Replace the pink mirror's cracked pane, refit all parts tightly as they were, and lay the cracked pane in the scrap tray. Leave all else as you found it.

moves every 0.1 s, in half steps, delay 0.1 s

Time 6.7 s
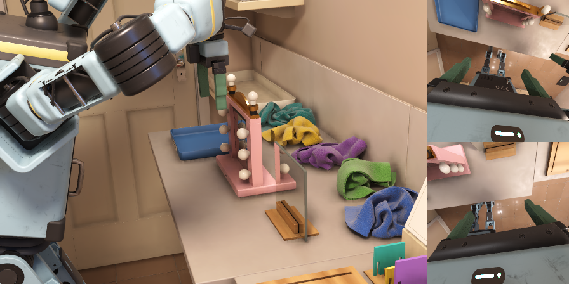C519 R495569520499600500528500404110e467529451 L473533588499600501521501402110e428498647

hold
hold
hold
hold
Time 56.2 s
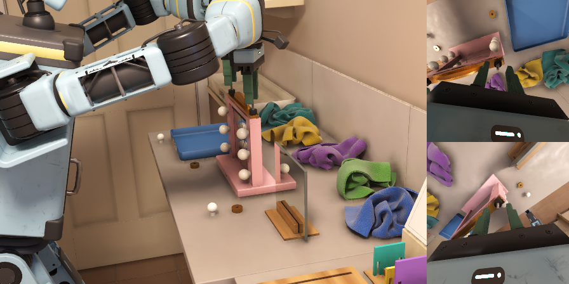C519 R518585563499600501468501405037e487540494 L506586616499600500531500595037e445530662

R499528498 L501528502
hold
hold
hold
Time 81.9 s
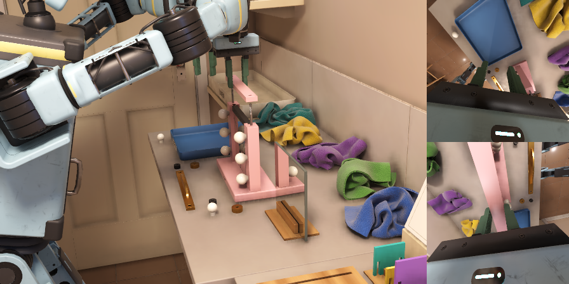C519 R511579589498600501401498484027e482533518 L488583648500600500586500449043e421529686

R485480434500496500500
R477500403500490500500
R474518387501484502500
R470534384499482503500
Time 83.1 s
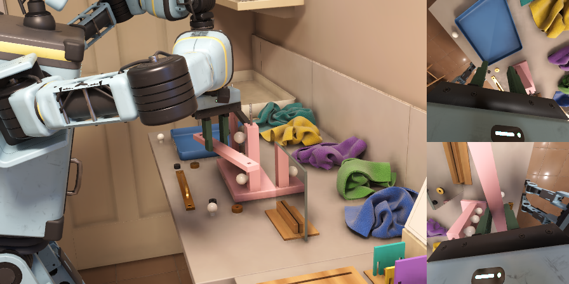C519 R494603527499600502413500451027e472549450 L488582648500600500586500449043e421529686

R481600439498482501500
R488610462500484500500
R494612483500488500500e494540490
R497602495500492500500e505534504
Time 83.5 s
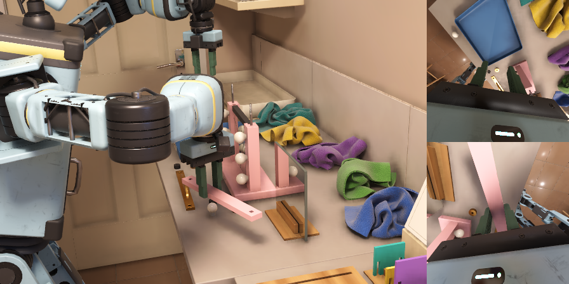C519 R490623515498600501419500441027e467558443 L488583648500600500586500449043e421529686

R498576501e507528507
R498550501
R500530500
R500520500500500500500
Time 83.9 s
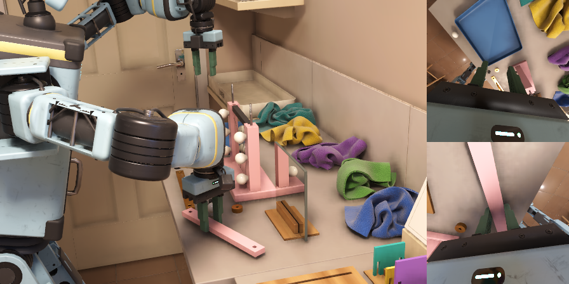C519 R490641515498600501422500438027e469564444 L488582648500600500586500449043e421529686

hold
hold
R500508500
hold
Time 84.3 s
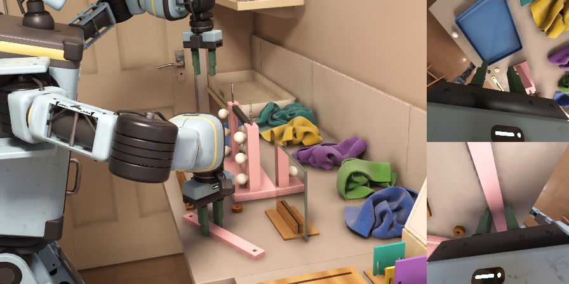C519 R490643514499600501422500438027e469565444 L488583648500600500586500449043e421529686

R500508500500500500516
hold
hold
R505508504501498502500
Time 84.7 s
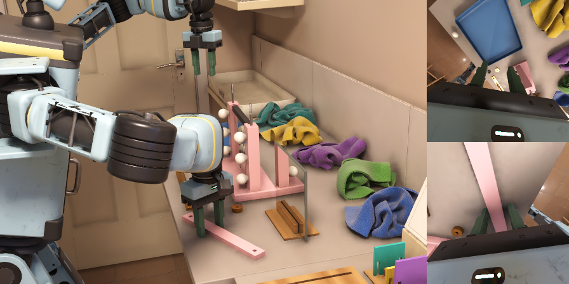C519 R489643514499600501421500438042e468565444 L487582648500600500586500449043e421529686

R505502504
R505474504
R505438504501502502500
R505404511500506500500
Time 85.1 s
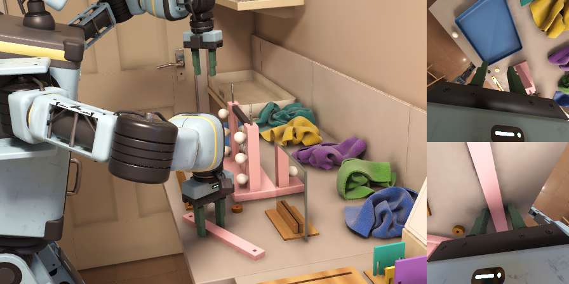C519 R490639515499600501422500438043e468563443 L488583648500600500586500449043e421529686

R507390522500512500495e508452509
R511392540500516500500e523448533
R520402558498518501496
R526414576498520501500
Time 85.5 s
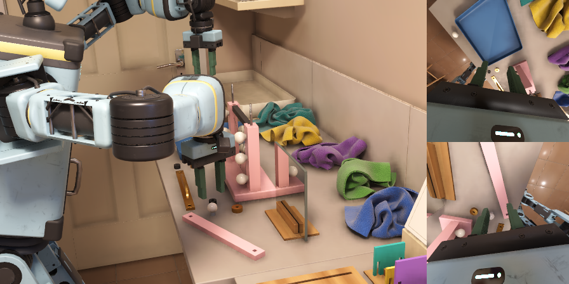C519 R492615521499600502416500446034e472552449 L488582648500600500586500449043e421529686

R528424586500522500496
R528428591500522500500
R528430591500522500500e534454592
R530432592500522500500
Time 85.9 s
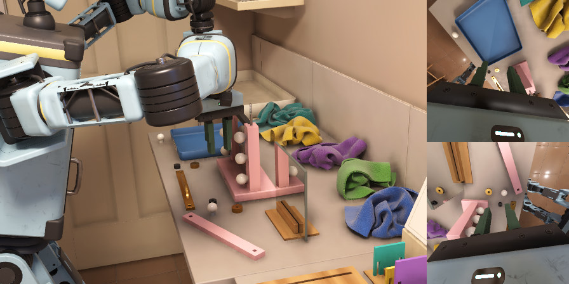C519 R497600538498600501409499458030e480546463 L488583648500600500586500449043e421529686

R531434594499520498500
R532442600499520498500
R533456605502520499500
R531474603502518499500
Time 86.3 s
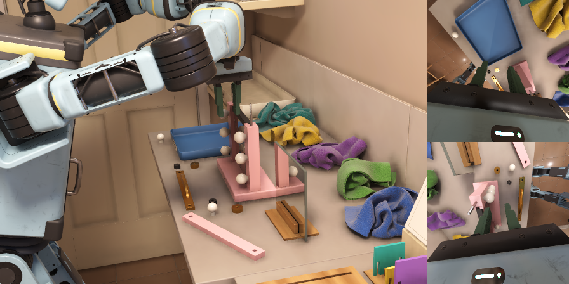C519 R504586559498600501404499473030e485537485 L488582648500600500586500449043e421529686

R531490599501516497500
R523506575501510497500
R516514549500504500500
R509512522
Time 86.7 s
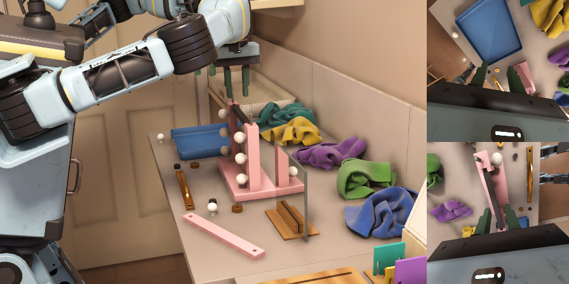C519 R511583581498600501401498485030e485537510 L488583648500600500586500449043e421529686

hold
hold
hold
R502530499
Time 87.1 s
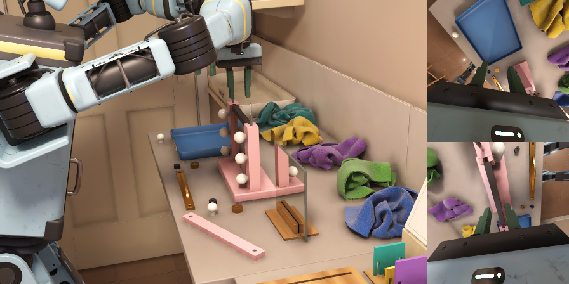C519 R512584582498600501401498485030e485537511 L488583648500600500586500449043e421529686

R503560501
R503568501e507526496
R500552500
R498528501
